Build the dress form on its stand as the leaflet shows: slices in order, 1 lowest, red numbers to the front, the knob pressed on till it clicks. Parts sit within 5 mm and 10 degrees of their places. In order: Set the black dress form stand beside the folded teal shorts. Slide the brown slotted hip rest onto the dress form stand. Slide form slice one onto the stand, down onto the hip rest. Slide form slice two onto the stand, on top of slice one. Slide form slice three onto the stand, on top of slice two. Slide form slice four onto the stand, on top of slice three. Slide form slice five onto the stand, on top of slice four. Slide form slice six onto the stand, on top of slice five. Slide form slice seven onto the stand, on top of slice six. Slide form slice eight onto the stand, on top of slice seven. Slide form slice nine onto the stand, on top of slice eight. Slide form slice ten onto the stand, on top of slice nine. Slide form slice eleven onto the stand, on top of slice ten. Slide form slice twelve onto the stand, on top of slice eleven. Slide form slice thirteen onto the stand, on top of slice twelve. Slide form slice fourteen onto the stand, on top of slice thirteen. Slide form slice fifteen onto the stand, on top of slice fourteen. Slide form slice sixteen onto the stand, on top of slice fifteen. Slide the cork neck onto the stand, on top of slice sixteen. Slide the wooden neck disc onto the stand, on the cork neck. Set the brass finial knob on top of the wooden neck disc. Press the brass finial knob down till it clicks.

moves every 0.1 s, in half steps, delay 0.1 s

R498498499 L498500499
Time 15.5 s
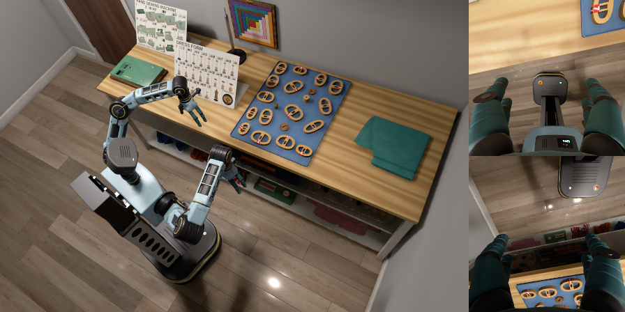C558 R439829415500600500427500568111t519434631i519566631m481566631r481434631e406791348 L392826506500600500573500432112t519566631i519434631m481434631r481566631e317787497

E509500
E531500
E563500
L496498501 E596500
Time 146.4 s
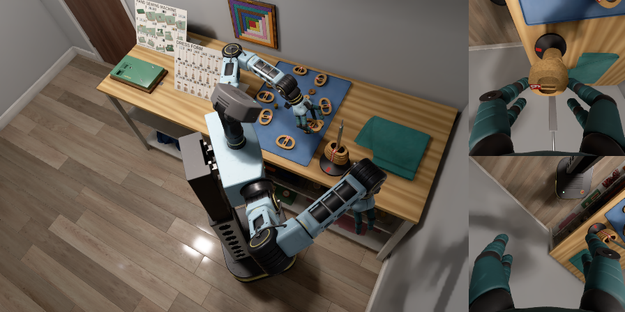C558 R548753344500600500475500597111t519434631i519566631m481566631r481434631e484715305 L533806464546581465561500580050t519535631i519469631m481458631r481542631e452767537

L523358483500510500500
L529362480499510499500e570462485
L537370474499508499500e584464478
L557396463499508499500e597466469
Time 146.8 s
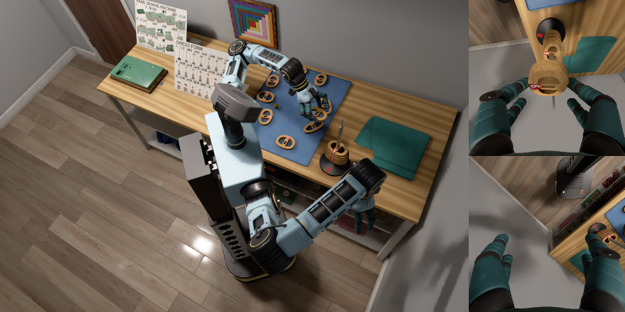C558 R548753344500600500475500597111t519434631i519566631m481566631r481434631e484715305 L538784462544581463565500576050t519535631i519469631m481458631r481542631e461762535

L578428452e610474459
L592462445499506499500e609482450
L595488445e596488449
L580502453
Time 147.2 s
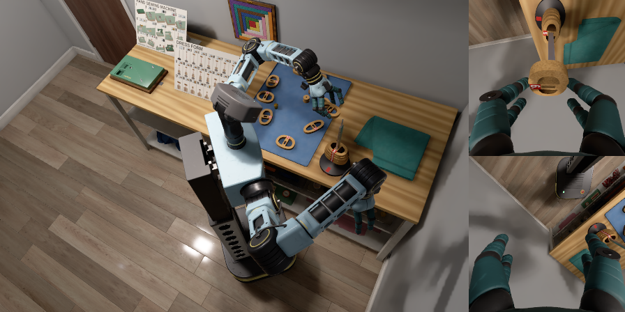C558 R548753344500600500475500597111t519434631i519566631m481566631r481434631e484715305 L550772455543581460568500574050t519535631i519469631m481458631r481542631e478758530

L560506463
L536504478500500497500
hold
hold
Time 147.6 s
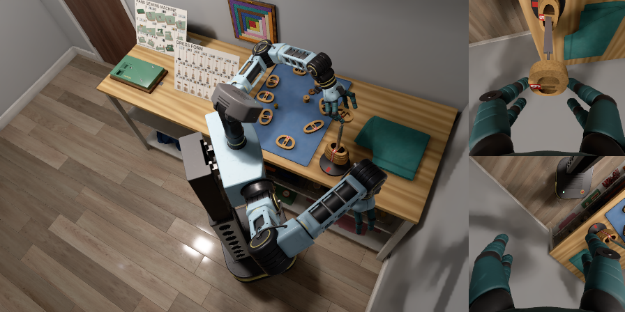C558 R548753344500600500475500597111t519434631i519566631m481566631r481434631e484715305 L560773449542581460568500573050t519535631i519469631m481458631r481542631e488757524

hold
hold
L496518499499500499500
L496536499496502499500
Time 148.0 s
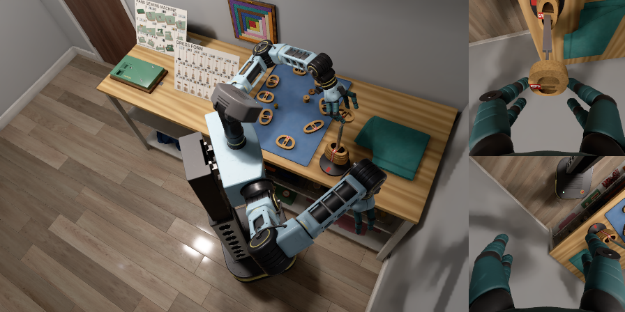C558 R548753344500600500475500597111t519434631i519566631m481566631r481434631e484715305 L560773449543581460568500573050t519535631i519469631m481458631r481542631e489757523

L496554499
L496564502
L496568502
L497566500
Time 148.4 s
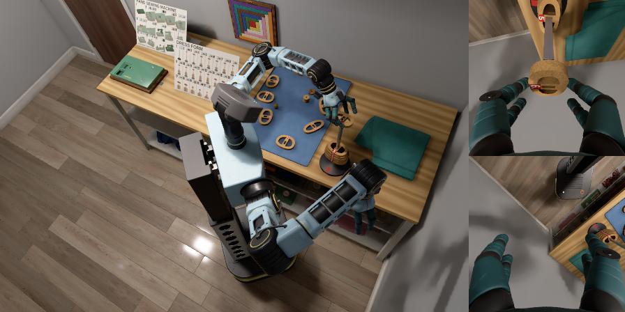C558 R548753344500600500475500597111t519434631i519566631m481566631r481434631e484715305 L560782449543580458569501573050t519535631i519469631m481458631r481542631e487760525

L497556500
L497546500
L497538500
L496538499
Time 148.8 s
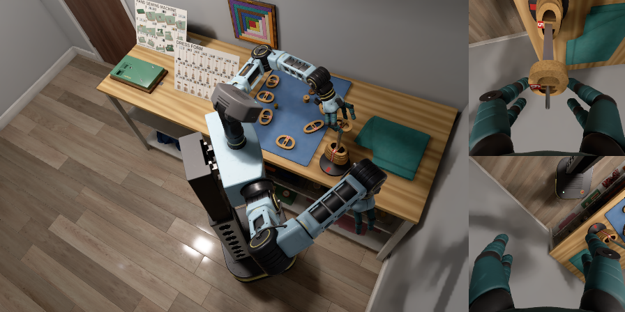C558 R548753344500600500475500597111t519434631i519566631m481566631r481434631e484715305 L560791449543580458569501573050t519535631i519469631m481458631r481542631e486764526

L497554500
L497572500
L497590500
L497602500
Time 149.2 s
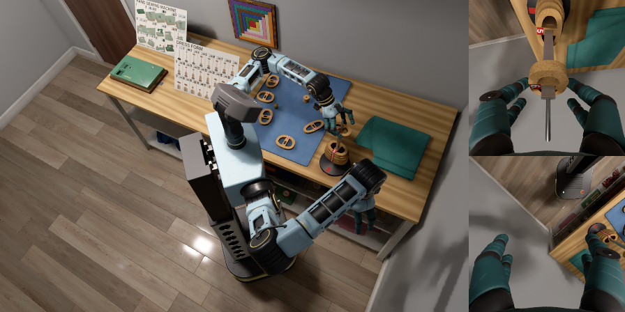C558 R548753344500600500475500597111t519434631i519566631m481566631r481434631e484715305 L560800449543580458569501573050t519535631i519469631m481458631r481542631e485768526

L496608502e492534500
L497610500
L497608500
L497602500
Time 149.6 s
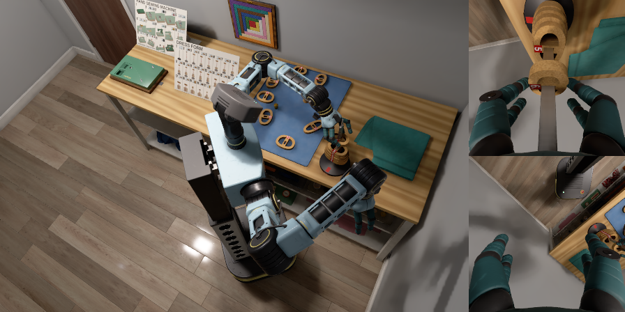C558 R548753344500600500475500597111t519434631i519566631m481566631r481434631e484715305 L560817449543580458569501573050t519535630i519468631m481458631r481542631e483774527

L497586500
L497564500
L497538500
hold
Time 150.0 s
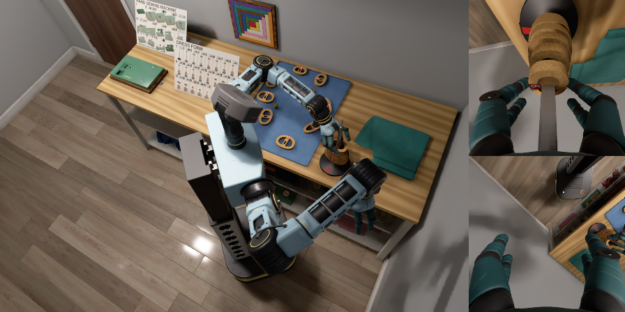C558 R548753344500600500475500597111t519434631i519566631m481566631r481434631e484715305 L560831449543580458569501572050t519535630i519469631m481458631r481542631e483779526

hold
hold
hold
L496498502t500499501i500501500
Lt500499500
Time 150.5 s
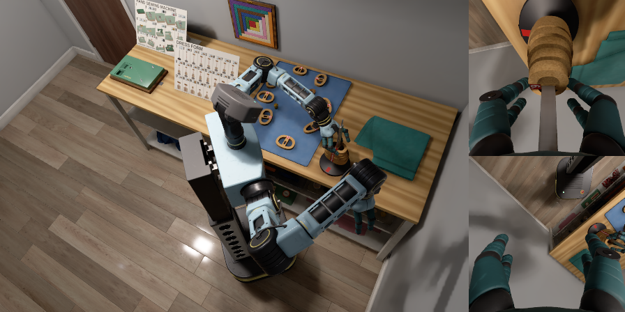C558 R548753344500600500475500597111t519434631i519566631m481566631r481434631e484715305 L560832449543580458569501573051t519535630i519468631m481458631r481542631e482780525

L496496502t500501500i500499500m500499500r500501500
L493494505t500502500i500498500m500496500r500504500
L482488517t500503500i500498500m500499500r500501500
L465482533i500498500m500502500r500498500
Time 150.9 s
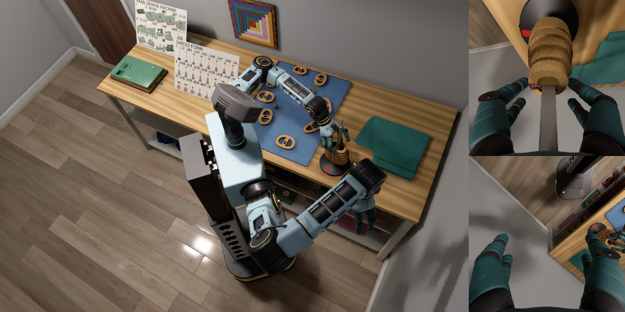C558 R548753344500600500475500597111t519434631i519566631m481566631r481434631e484715305 L559832449543580458569501573055t519538631i519466631m481456631r481544631e482780526

L441474554t500502500i500497500
L420468571500504500500t500502500i500493500
L401472580500510500500
L390482581500520500500
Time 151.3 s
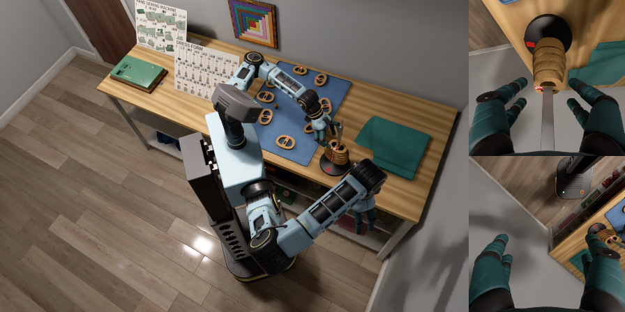C558 R548753344500600500475500597111t519434631i519566631m481566631r481434631e484715305 L550828458543580458569501572062t519540631i519462631m481459631r481541631e472777531

L382500577501532501500
L379516572501540501500
L376526566501548501500
L376532563500550500500
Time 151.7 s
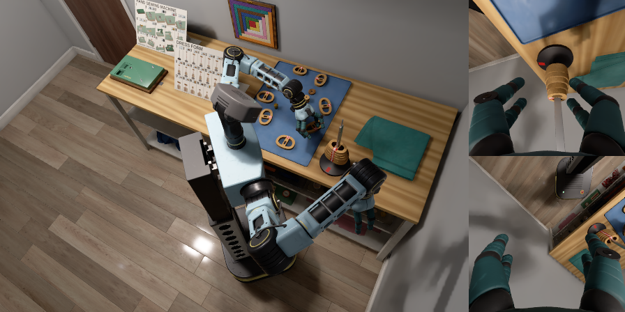C558 R547752344500600500475500597111t519434631i519566631m481566631r481434631e484715305 L532828470536580452580500560066t519541631i519459631m481459631r481541631e451771536

L374532562500552500500
L374534562499552501500
L374534562499554501500
L374534562500554500500e432472480
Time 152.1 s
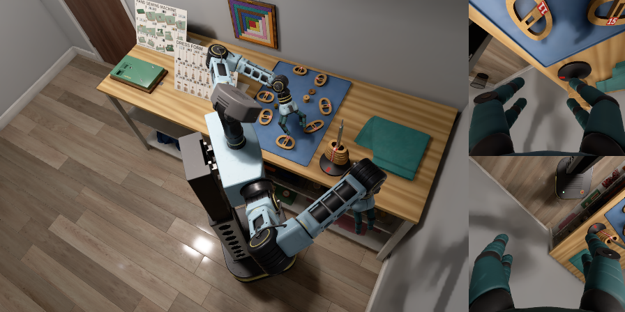C558 R547752344500600500475500597111t519434631i519566631m481566631r481434631e484715305 L512833480521580444594500535066t519541631i519459631m481459631r481541631e434764535

L374534562500554500500
L376532561500554500500
L373534561500554503500
L374534562500554503500
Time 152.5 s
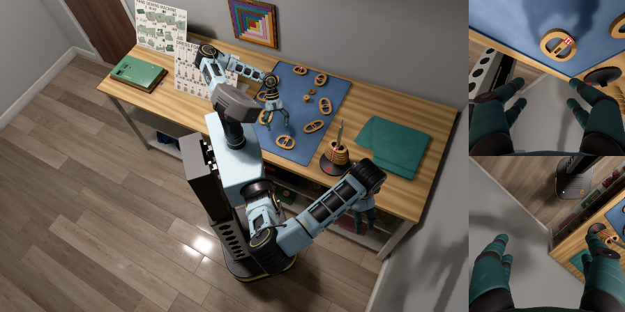C558 R547752344500600500475500597111t519434631i519566631m481566631r481434631e484715306 L492839489505581441600499507066t519541631i519459631m481459631r481541631e423759532

L374534562501554501500
L374534562501554501500e469482483
L373534561501554501500e474482484
L374536559501552501500e478486486
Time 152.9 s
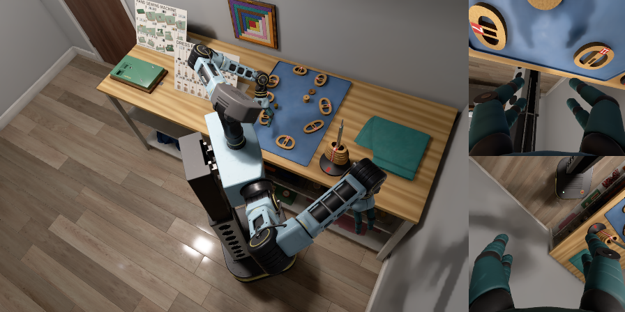C558 R547752344500600500475500597111t519434631i519566631m481566631r481434631e484715306 L472844499488581442598499478066t519541631i519459631m481459631r481541631e417755529

L383542556501548501500
L396548549501542501500
L421548540501532501500
L445542528501522501500
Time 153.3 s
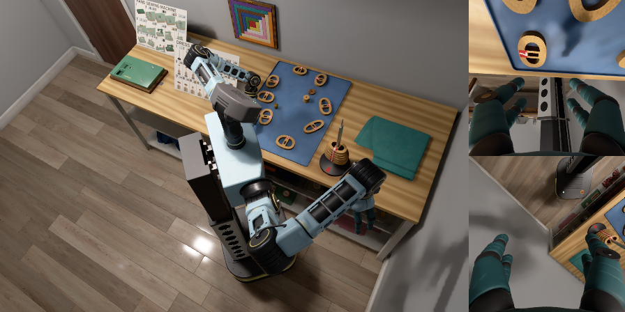C558 R547752344500600500475500597111t519434631i519566631m481566631r481434631e484715306 L454851508474581447589499455066t519541631i519459631m481459631r481541631e414753527

L470528516501514501500
L485516508
hold
hold
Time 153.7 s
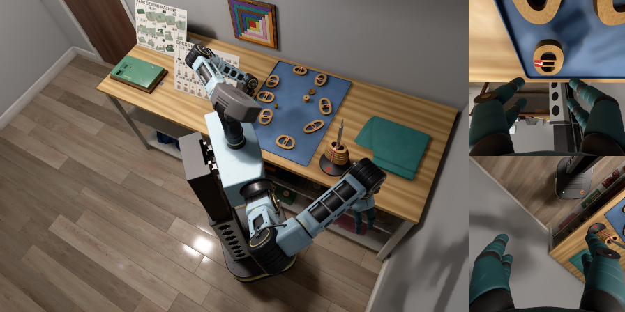C558 R547752344500600500475500597111t519434631i519566631m481566631r481434631e484715306 L449856511470581450585500448066t519541631i519459631m481459631r481541631e416754528

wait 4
L500500497
hold
hold
hold
L500516497t500499500i500501500m500501500
L501532496499498499500t500495500i500507500m500507500r500493500
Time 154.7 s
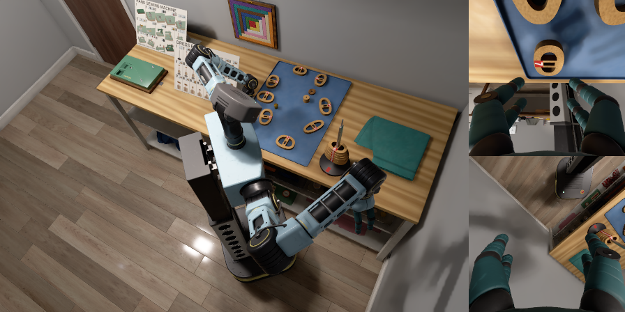C558 R547752344500600500475500597111t519434631i519566631m481566631r481434631e484715306 L449856511469581450585500448066t519541631i519459631m481459631r481541631e416754528

L501546496t500499500i500500499m500501500r500499500
L501550496i500500499
L500548497i500498500r500502500
L499542499m500499500
